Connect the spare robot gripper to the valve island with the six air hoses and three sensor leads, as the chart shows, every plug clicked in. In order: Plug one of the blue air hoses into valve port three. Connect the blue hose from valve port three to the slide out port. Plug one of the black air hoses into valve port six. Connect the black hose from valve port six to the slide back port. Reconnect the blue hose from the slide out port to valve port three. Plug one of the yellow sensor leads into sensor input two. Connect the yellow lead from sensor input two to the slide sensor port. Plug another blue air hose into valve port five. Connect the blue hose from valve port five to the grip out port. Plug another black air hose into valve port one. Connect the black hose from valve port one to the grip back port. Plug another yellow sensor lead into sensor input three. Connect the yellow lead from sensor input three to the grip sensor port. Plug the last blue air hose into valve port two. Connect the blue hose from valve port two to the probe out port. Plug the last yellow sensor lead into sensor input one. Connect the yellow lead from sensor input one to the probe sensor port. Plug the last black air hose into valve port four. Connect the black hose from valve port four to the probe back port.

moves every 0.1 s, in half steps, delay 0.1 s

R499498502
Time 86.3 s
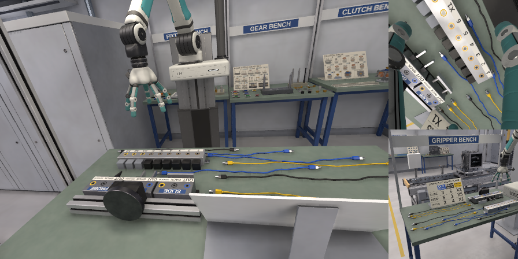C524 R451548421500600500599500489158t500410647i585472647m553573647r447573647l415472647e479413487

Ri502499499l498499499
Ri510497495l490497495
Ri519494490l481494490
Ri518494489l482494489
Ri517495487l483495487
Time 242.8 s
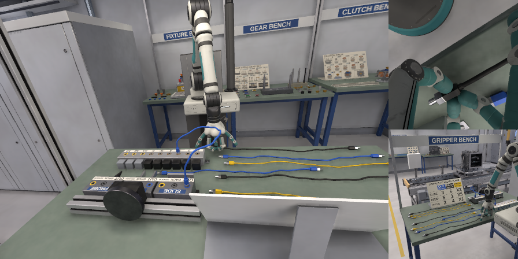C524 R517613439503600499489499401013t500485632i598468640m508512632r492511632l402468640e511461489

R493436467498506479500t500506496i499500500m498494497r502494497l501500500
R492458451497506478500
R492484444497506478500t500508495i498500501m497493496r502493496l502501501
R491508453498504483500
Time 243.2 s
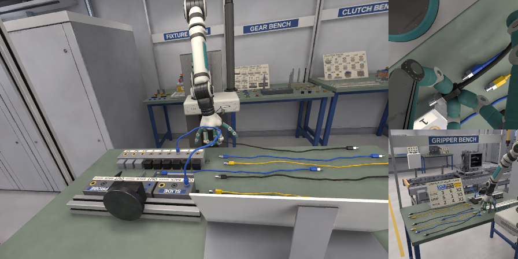C524 R516604429519598497484500401012t500485632i597468641m508511632r493511632l403468641e507460492

R489524469498502489500t500509493i497501502m496493494r503492494l503501502
R492526487
R494518498t500510493i497501502m496492494l503501502
Rt500510492i496501502m496491493r504491493l503501502
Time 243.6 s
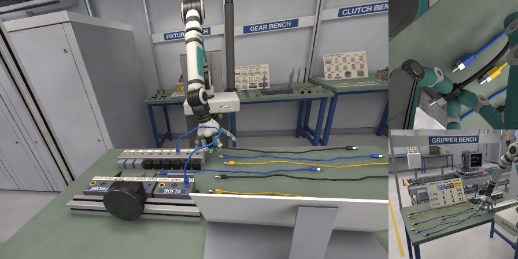C524 R515608424524597496484500401012t500486632i594469642m508511633r493511632l406469643e505464484

R498502503
Rt500511492i497501502l503501502
hold
hold
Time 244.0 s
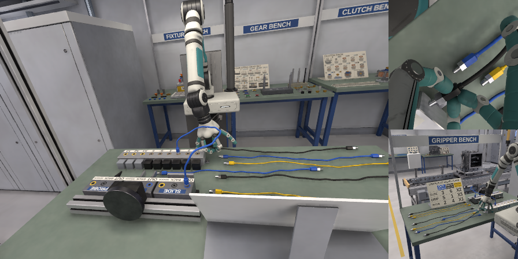C524 R514609424524597496483500401012t500486632i591470644m508511633r493511632l409470645e505464484

R504496505
R510494510501500506500t500509493r503491494
R514498528502500514500m497492494
R515506544504500521500t500509494r502492495
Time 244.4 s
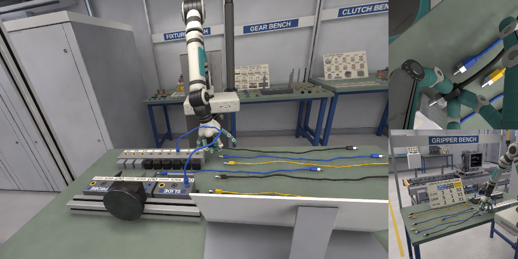C524 R516609427519598497483500401012t500486632i590470645m508511633r493511632l410471645e507463486

R511510551503500525500t500508494
R510514550503500525500
R507518538503500520500m497493495r502493495
R502522521502500511500
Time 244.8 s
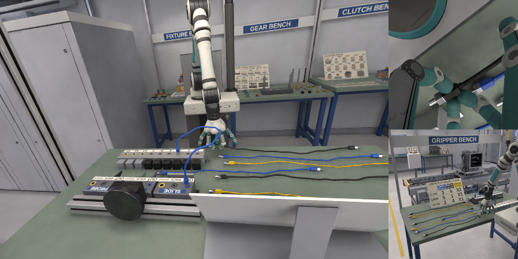C524 R518613437501600499484500401012t500485632i590470645m508511633r493511632l410471645e512462489

R498526509
R498528503
R499522502
R499514502t500506496m498494496r501495497
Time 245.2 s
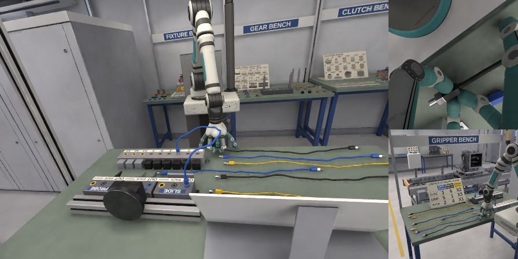C524 R518618437500600500484500401012t500485632i591470645m508511633r493511632l409470645e513464483

R498506503t500502499m499498499r500498499
Rt500499500m500501500r500501500
hold
Rt500499500m501501500r499501500
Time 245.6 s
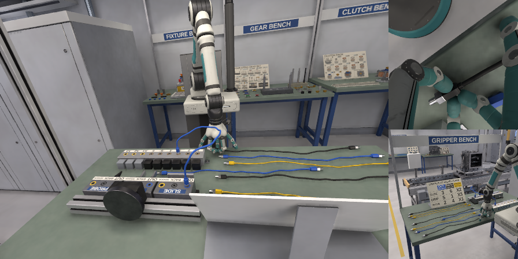C524 R518618437500600500484500401014t500484632i591470645m508512633r492512633l409470645e513464483

Rt500499500
Rt500497500m502503500r498502500
Rt500493500i505499497m505506500r495506500l495499497
Ri511497494m505506500r495506500l490497494
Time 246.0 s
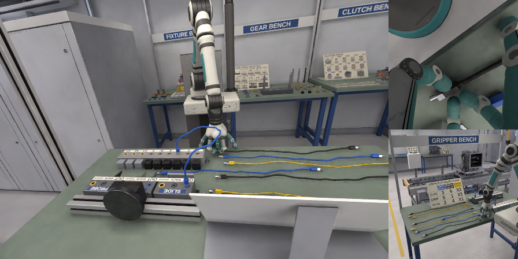C524 R518618437500600500484500401021t500481633i592470644m510515633r490514633l408470644e513464483

Ri520494486l480494486
Ri517495486l482494487
Rl487496489
R499500502i504498496l496498496
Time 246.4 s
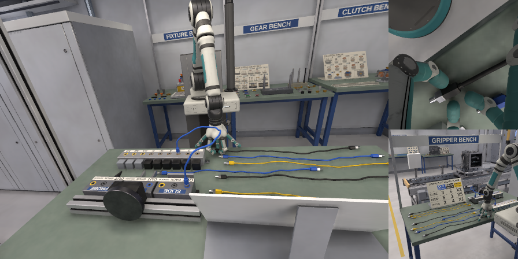C524 R518619438500600500484500401031t500477633i609465633m514519633r487519633l387464630e513465483

R499504502i502499498
R496508502
hold
Ri504499496
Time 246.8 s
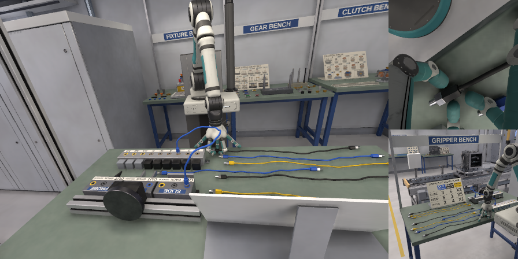C524 R518620438500600500484500401031t500477633i609465633m514519633r487519633l389463630e513465481

hold
Rt500504500m498497500r502497500
Rt500505500m497496500r503496500
Rt500505500m497496500r503496500
Rt500505500m497495500r503496500
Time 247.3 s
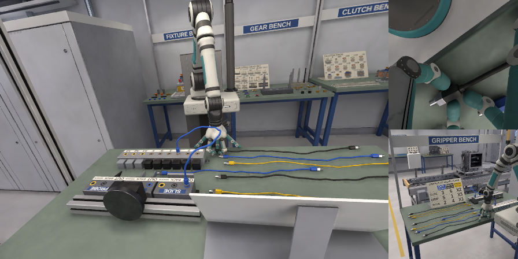C524 R518620438500600500484500401022t500481633i609465633m511516633r489516633l389463630e513465481

Rt500505500m497495500r503496500
Rt500505500m497495500r503495500
Rt500501499m499498499r501499499l499500499
Rt500504496i502499498m497496496r502497496l501500500
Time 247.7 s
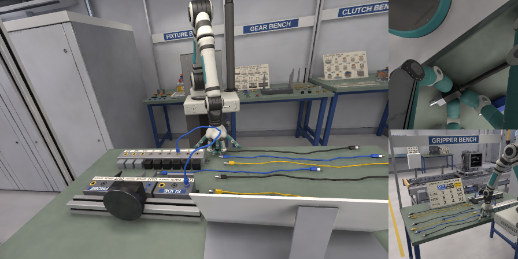C524 R518620438500600500484500401016t500484634i609465633m510513634r491513634l389464631e513465481

Rt500507493i499500501m496494493r504495494l504501503
Rt500508494i496501503m495493494r504494495l506502505
Ri495502504l505502504
Rt500508495i494502505l505502504
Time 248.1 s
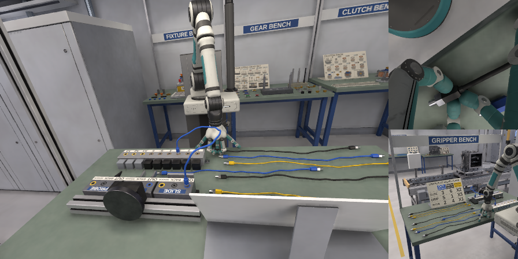C524 R518620438500600500484500401014t500485632i606465635m509513632r492512631l395466636e513465481

Ri494502505r502495497
Rm497493495l504501503
hold
R499498502t500510492m496491493r504493495l504501503
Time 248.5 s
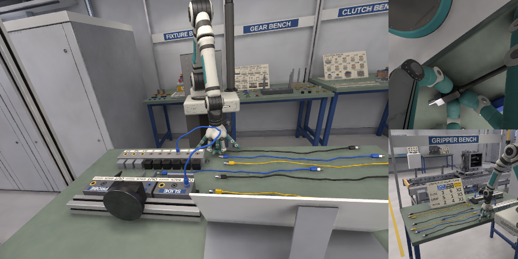C524 R518620438500600500484500401014t500485632i604466637m509513632r492512631l397466637e513465482

R499492502t500511491m495491493
R497476500500500497500
R497456498498500493500
R494440491497500488500
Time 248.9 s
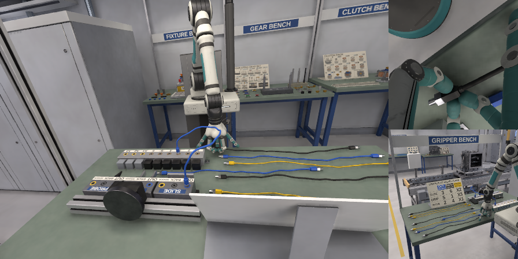C524 R518615437502600500484500401013t500485632i600468640m508512632r492511631l400467640e512463487

R491434478496500482500
R491446463497500478500
R489468452497500475500
R486494452497500480500
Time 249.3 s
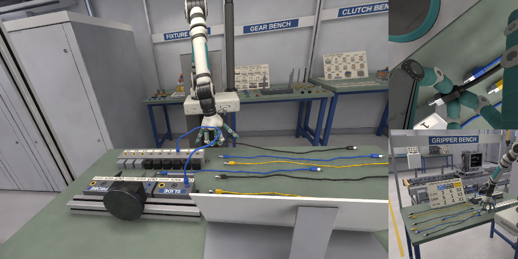C524 R517604430518598497483500401013t500485632i600468640m508512632r492511631l400467640e507460492

R485516464497500488500
R488526479498500493500m496490494r503493496
R492522494
R496512502
